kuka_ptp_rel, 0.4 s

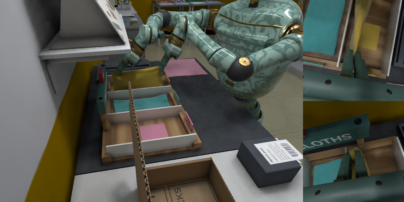R joints 110 20 -95 71 80 -91 104, 756 -163 150, 64 -23 -73, -34 -94 0, 9. L joints 92 -3 -66 89 92 -124 100, 567 -95 151, 45 -16 -88, -35 -94 -1, 5. Torso joints 190. Base. Camera 1014 583 522, -41 -71 -57, -86 51 -1

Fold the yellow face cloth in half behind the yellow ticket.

R: PTP_REL {A1 -0.51, A2 -0.90, A3 0.12, A4 -1.30, A5 0.20, A6 0.28, A7 -0.46}
R: GRIP(5.0)
L: PTP_REL {A1 -0.54, A2 0.57, A3 -0.16, A4 0.09, A5 -0.15, A6 0.30, A7 -0.46}
L: GRIP(0.0)
